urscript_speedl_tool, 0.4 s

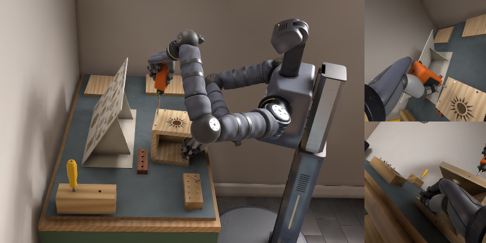R 104 1054 1341, -58 66 -48, -50 -75 -43, 0, tips 14 53 121, 22 57 126, 3 56 127, -12 51 122, -28 49 109. L -23 759 1422, -6 100 -1, 77 4 -63, 34, tips 28 -21 124, 22 -73 125, 5 -67 124, -10 -43 56, -22 -42 51. Base. Camera 1093, 4 55 83, 100 -8 0

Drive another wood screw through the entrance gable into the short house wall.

speedl(in_tool([0.000, 0.000, 0.000, 0.00, 0.00, 0.00]), a=5) # right
rq_move(255) # right
set_thumb([0.000, 0.000, 0.000]) # right
set_index([0.000, 0.000, 0.000]) # right
set_middle([0.000, 0.000, 0.000]) # right
set_ring([0.000, 0.000, 0.000]) # right
set_little([0.000, 0.000, 0.000]) # right
speedl(in_tool([-0.002, 0.001, 0.003, 0.00, 0.00, 0.00]), a=5) # left
rq_move(206) # left
set_thumb([0.000, 0.000, 0.000]) # left
set_index([0.000, 0.000, 0.000]) # left
set_middle([0.000, 0.000, 0.000]) # left
set_ring([0.000, 0.000, 0.000]) # left
set_little([0.000, 0.000, 0.000]) # left
set_base([0.000, 0.000, 0.000])
